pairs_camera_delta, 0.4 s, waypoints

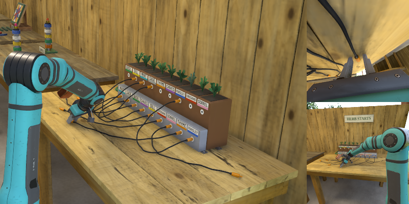R -391 86 1881, -56 56 61, -61 23 -76, 30. Base. Camera 1547, 5 -94 -32

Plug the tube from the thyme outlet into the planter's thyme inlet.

position x=+0 y=+1 z=+1 grip=-30 | base forward=+0 left=+0 turn_left=+0.0
